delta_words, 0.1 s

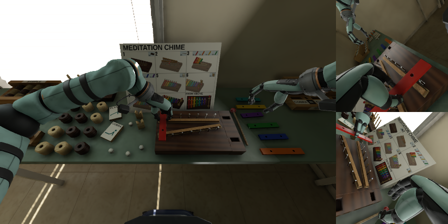R 299 283 264, 0 100 0, -57 0 82, 35, tips 13 16 105, 18 63 105, 3 63 106. L -20 350 260, -1 100 -1, -100 -1 0, 11, tips 13 -23 105, 12 -56 105, 5 -37 56. Base. Head 0 34. Camera 1233, 0 77 64, 100 0 0

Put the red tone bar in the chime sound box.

R left 1 tipaway 0t500500500i500500500m500500500 L right 2 down 9 tipaway 0 close 11t500494498i501507498 B500500500 E500500
